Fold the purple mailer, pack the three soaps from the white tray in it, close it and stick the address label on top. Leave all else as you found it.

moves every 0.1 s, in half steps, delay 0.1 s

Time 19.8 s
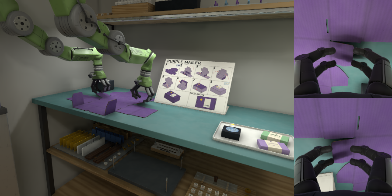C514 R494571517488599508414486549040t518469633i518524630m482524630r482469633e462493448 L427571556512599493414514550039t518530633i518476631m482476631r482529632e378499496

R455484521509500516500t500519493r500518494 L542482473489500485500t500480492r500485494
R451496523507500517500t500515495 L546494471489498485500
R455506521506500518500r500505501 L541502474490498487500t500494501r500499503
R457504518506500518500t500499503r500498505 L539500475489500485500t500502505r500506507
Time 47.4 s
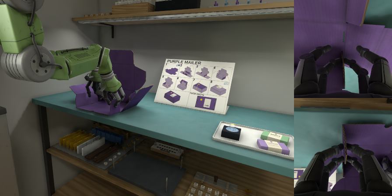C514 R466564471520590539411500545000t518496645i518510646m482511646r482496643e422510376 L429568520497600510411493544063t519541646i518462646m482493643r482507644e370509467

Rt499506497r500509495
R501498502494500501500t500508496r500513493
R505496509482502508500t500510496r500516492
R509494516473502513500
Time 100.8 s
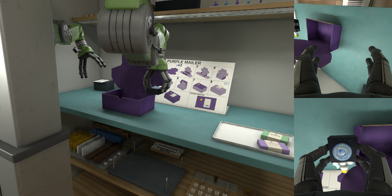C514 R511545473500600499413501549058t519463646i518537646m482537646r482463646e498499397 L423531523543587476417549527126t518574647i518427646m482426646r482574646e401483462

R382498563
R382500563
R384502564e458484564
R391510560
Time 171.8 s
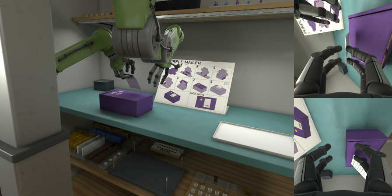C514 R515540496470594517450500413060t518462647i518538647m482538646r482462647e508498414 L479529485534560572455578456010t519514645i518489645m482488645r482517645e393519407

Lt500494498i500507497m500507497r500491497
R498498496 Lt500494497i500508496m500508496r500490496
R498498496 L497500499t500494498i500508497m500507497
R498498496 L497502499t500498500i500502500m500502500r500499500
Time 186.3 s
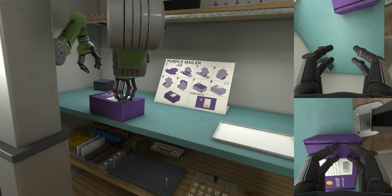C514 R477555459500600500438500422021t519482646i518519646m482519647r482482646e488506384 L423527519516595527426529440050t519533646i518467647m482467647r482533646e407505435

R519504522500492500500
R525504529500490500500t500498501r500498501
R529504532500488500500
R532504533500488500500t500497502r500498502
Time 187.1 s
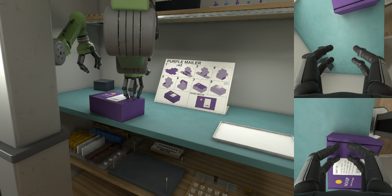C514 R486553470500600500449500414022t519481647i518519646m482519647r482481647e490505395 L423527519516595527426529440050t519533646i518467647m482467647r482533646e407505435

R502470499t500499500r500499500
Rt500502499r500501499
hold
hold
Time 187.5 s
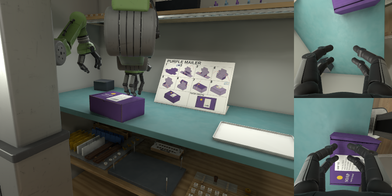C514 R487550470500600500449500414022t519480647i518519646m482519647r482480647e490503395 L423527519516595527426529440050t519533646i518467647m482467647r482533646e407505435

R474494489507504496500t500498500i500503500m500503500r500498500
R447490479513508491500t500492500i500509500m500509500r500492500
R436488471515510490500t500486500i500514500m500514500r500486500
R434488472515510490500t500484500i500517500m500517500r500483500
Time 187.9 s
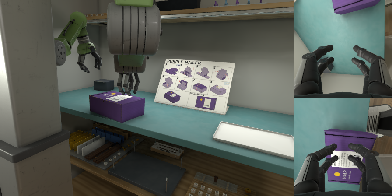C514 R479548468504600506445508417031t519476647i518523647m482523647r482477647e488504391 L423528519516595527426529440050t519533646i518467647m482467647r482533646e407505435

R435486474515510490500
R437490473515510490500
R442504470517508489500
R451520470518506488500
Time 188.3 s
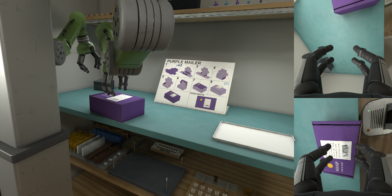C514 R465546463514598517440522423059t519463647i518537647m482537647r482463647e484506384 L422527519516595527426529440050t519533646i518467647m482467647r482533646e407505435

R471542477515502490500
R491552489510500492500
R507536505505500497500
R517514518
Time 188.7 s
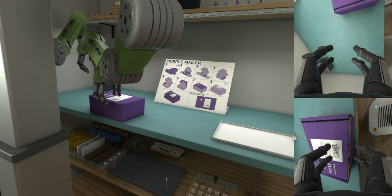C514 R461555460521594527441534427060t519462647i518538646m482538647r482462647e484511378 L422527519516595527426529440050t519533646i518467647m482467647r482533646e407505435

R522502520500496500500
R524500519500492500500
R529498523502490499500m500499500
R534498525502488499500i500498500
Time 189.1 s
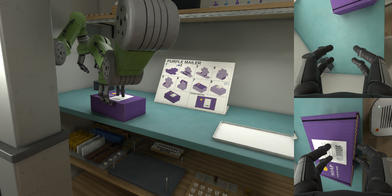C514 R465556465520594527444534424062t519462647i518540646m482540647r482462647e484512379 L422527519516595527426529440050t519533646i518467647m482467647r482533646e407505435

R534500525500488500500m500498500
R528498521500490500500i500497500
R513490507m500497500
R501476490501498502500i500497500
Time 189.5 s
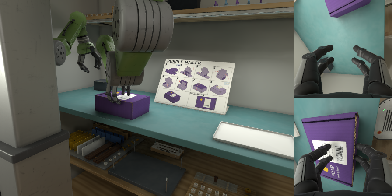C514 R471555470518594528450534420060t519462647i518539647m482539647r482462647e485512381 L423527519516595527426529440050t519533646i518467647m482467647r482533646e407505435

R509444488492502511500e502486512
R533420493486508519500i500500501m500499500e506470531
R567436493488516525500i500501500m500501500
R593464487494522526500m500501500
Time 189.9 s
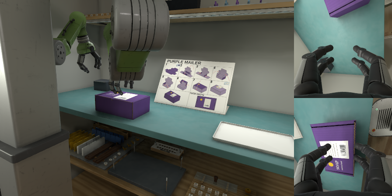C514 R476543468509597522444524420059t519462647i518537647m482537647r482462647e486509383 L422527519516595527426529440050t519533646i518467647m482467647r482533646e407505435

R605480483498526526500
R605480483501526527500
R604482482501526527500
R602482483501526527500
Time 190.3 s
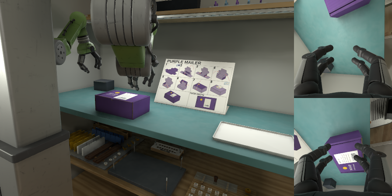C514 R498538465492597521427509432060t519462647i518538647m482538647r482462647e492506381 L423527519516595527426529440050t519533646i518467647m482467647r482533646e407504435

R603482484500526525500
R597484485499526523500
R559490491501516513500
R519496497
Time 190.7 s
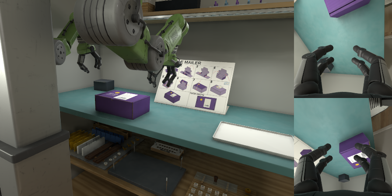C514 R519535462478595524415494447060t519462647i518538647m482538647r482462647e499502382 L423527519516595527426529440050t519533646i518467647m482467647r482533646e407504434

hold
R496498497
R498498496500500500500
hold
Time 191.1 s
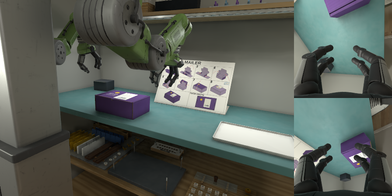C514 R519535462478595524415494448060t519462647i518538647m482538647r482462647e500501382 L423527519516595527426529440050t519533646i518467647m482467647r482533646e407504434

hold
hold
R499500498
hold
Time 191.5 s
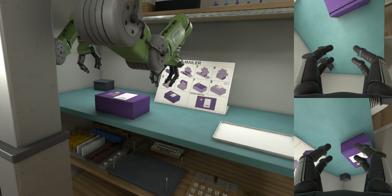C514 R519535462478595524415494448060t519462647i518538647m482538647r482462647e500501382 L423527519516595527426529440050t519533646i518467647m482467647r482533646e407504434

hold
hold
hold
hold
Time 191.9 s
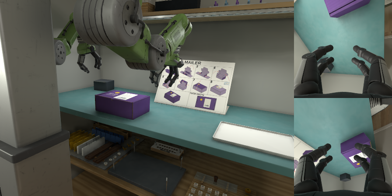C514 R519535462478595524415494448060t519462647i518538647m482538647r482462647e500501382 L423527519516595527426529440050t519533646i518467647m482467647r482533646e407504434

hold
hold
hold
hold
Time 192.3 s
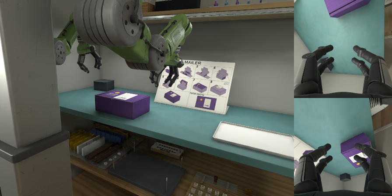C514 R519535462478595524415494448060t519462647i518538647m482538647r482462647e500501382 L423527519516595527426529440050t519533646i518467647m482467647r482533646e407504434

done
